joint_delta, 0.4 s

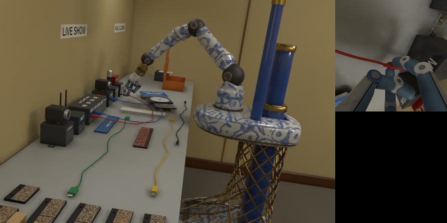R joints 37 46 23 94 -40 22 27, 632 -208 45, 40 -12 -91, 87 -27 42, 20, tips 0 28 102, 11 4 146, -12 5 146. Torso joints 528. Base. Camera 254 1697 508, 7 -96 -27, -99 -10 12

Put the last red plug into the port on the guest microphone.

R536499533504502507451485t500500500i485498492m514498493 B500500500
